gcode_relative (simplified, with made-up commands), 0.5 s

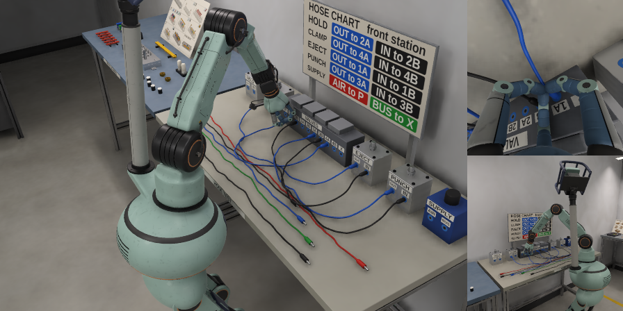R 506 258 40, 36 -1 -93, 84 44 31, 0, tips 0 -8 132, 10 3 132, -6 0 132. Base. Camera -402 -1117 1004, 37 74 -56, 87 -48 -7

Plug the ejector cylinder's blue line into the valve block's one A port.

G91 G1 X-0.3 Y-0.4 Z0.8 A0.0 B0.0 C0.0 S23.6
M100 (thumb) 0.0 0.8 1.0
M100 (index) 0.9 0.4 0.8
M100 (base) -0.3 0.0 0.0
